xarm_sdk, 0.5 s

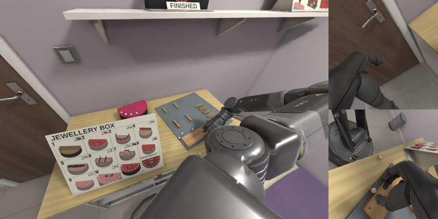R 105 -526 56, 23 -7 -97, 1 100 -6, 18, tips 14 30 124, 24 63 126, 6 63 125, -10 40 66, -22 40 59. L 657 376 282, -1 0 -100, -89 45 1, 96, tips 15 13 123, 23 -104 125, 6 -106 126, -10 -40 66, -21 -39 59. Base. Head -47 43. Camera 60 -62 627, 48 -53 -70, -73 -68 2
right.set_servo_cartesian([105.2, -526.0, 56.2, -176.2, 13.5, -179.7])
right.set_gripper_position(156)
right.move_thumb(14.5, 30.5, 124.2)
right.move_index(23.8, 63.3, 125.7)
right.move_middle(6.2, 62.9, 125.4)
right.move_ring(-9.7, 40.3, 66.0)
right.move_little(-21.7, 39.6, 59.5)
left.set_servo_cartesian([656.6, 376.1, 281.8, 179.4, -0.1, -117.0])
left.set_gripper_position(850)
left.move_thumb(14.7, 12.7, 122.8)
left.move_index(23.3, -103.8, 124.9)
left.move_middle(6.2, -106.2, 125.6)
left.move_ring(-9.8, -39.9, 65.7)
left.move_little(-21.3, -39.3, 59.5)
base.move(0.0, 0.0, 0.0)
head.move(-47.3, 43.3)

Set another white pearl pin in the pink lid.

right.set_servo_cartesian([103.8, -525.6, 42.7, -176.2, 13.6, -179.8])
right.set_gripper_position(154)
right.move_thumb(14.4, 30.6, 124.2)
right.move_index(23.8, 63.5, 125.8)
right.move_middle(6.2, 62.8, 125.4)
right.move_ring(-9.7, 40.4, 65.7)
right.move_little(-21.5, 39.6, 59.5)
left.set_servo_cartesian([656.4, 376.2, 281.8, 179.4, -0.1, -117.0])
left.move_thumb(14.8, 12.6, 122.7)
left.move_index(23.3, -105.4, 125.0)
left.move_middle(6.1, -106.4, 125.6)
left.move_little(-21.1, -39.3, 59.4)
base.move(0.0, 0.1, 0.0)
